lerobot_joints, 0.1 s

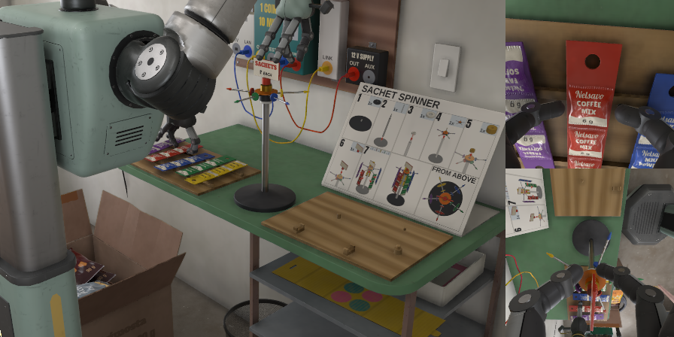R joints 142 11 -127 86 -71 52 -27, 549 -90 390, 0 0 -100, -100 -8 0, 13, tips 0 -16 145, 23 103 129, 0 15 146, -23 102 129. L joints 98 41 -128 73 -61 12 -148, 602 395 19, 1 5 -100, -4 -100 -5, 49, tips 0 34 130, 23 -103 129, 0 -32 132, -23 -103 129. Torso joints 746. Base. Camera -553 -1020 682, 67 65 -37, 70 -72 0
{"right_j1.pos": 142.3, "right_j2.pos": 10.7, "right_j3.pos": -127.3, "right_j4.pos": 86.0, "right_j5.pos": -70.6, "right_j6.pos": 52.1, "right_j7.pos": -27.3, "right_grip.pos": 11, "right_thumb_x.pos": 0.0, "right_thumb_y.pos": -16.4, "right_thumb_z.pos": 145.0, "right_index_x.pos": 23.0, "right_index_y.pos": 102.7, "right_index_z.pos": 128.9, "right_middle_x.pos": 0.0, "right_middle_y.pos": 14.7, "right_middle_z.pos": 146.3, "right_ring_x.pos": -23.0, "right_ring_y.pos": 102.3, "right_ring_z.pos": 129.3, "left_j1.pos": 97.7, "left_j2.pos": 41.1, "left_j3.pos": -128.1, "left_j4.pos": 73.2, "left_j5.pos": -60.6, "left_j6.pos": 11.9, "left_j7.pos": -148.5, "left_grip.pos": 39, "left_thumb_x.pos": 0.0, "left_thumb_y.pos": 34.3, "left_thumb_z.pos": 129.8, "left_index_x.pos": 23.0, "left_index_y.pos": -102.6, "left_index_z.pos": 129.0, "left_middle_x.pos": 0.0, "left_middle_y.pos": -32.3, "left_middle_z.pos": 131.6, "left_ring_x.pos": -23.0, "left_ring_y.pos": -102.9, "left_ring_z.pos": 128.8, "t1.pos": 745.6, "forward.pos": 0.0, "left.pos": 0.0, "turn_left.pos": 0.0}

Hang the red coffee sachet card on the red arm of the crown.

{"right_j1.pos": 142.3, "right_j2.pos": 10.7, "right_j3.pos": -127.3, "right_j4.pos": 86.0, "right_j5.pos": -70.6, "right_j6.pos": 52.1, "right_j7.pos": -27.3, "right_grip.pos": 11, "right_thumb_x.pos": 0.0, "right_thumb_y.pos": -16.6, "right_thumb_z.pos": 145.0, "right_index_x.pos": 23.0, "right_index_y.pos": 102.2, "right_index_z.pos": 128.7, "right_middle_x.pos": 0.0, "right_middle_y.pos": 14.3, "right_middle_z.pos": 146.2, "right_ring_x.pos": -23.0, "right_ring_y.pos": 102.2, "right_ring_z.pos": 129.2, "left_j1.pos": 97.7, "left_j2.pos": 41.2, "left_j3.pos": -128.1, "left_j4.pos": 73.2, "left_j5.pos": -60.6, "left_j6.pos": 11.9, "left_j7.pos": -148.5, "left_grip.pos": 33, "left_thumb_x.pos": 0.0, "left_thumb_y.pos": 29.3, "left_thumb_z.pos": 128.8, "left_index_x.pos": 23.0, "left_index_y.pos": -102.6, "left_index_z.pos": 129.0, "left_middle_x.pos": 0.0, "left_middle_y.pos": -27.3, "left_middle_z.pos": 130.6, "left_ring_x.pos": -23.0, "left_ring_y.pos": -103.1, "left_ring_z.pos": 129.2, "t1.pos": 745.6, "forward.pos": 0.0, "left.pos": -0.1, "turn_left.pos": 0.0}
